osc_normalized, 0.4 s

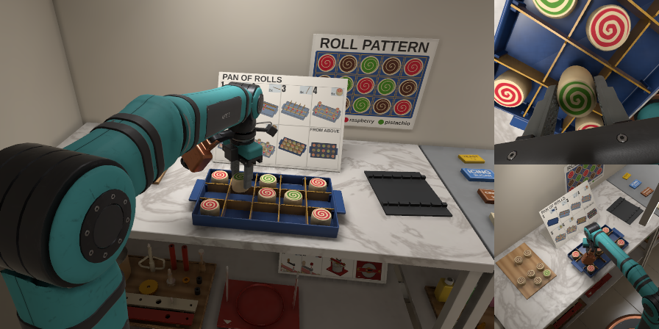R 624 -152 79, 0 0 -100, -74 -67 0, 42. Base. Camera -149 -205 599, 85 4 -52, 6 -100 2

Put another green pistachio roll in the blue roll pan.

[0.009, -0.003, -0.244, 0.000, 0.000, 0.000, 0.26, 0.000, 0.000, 0.000]
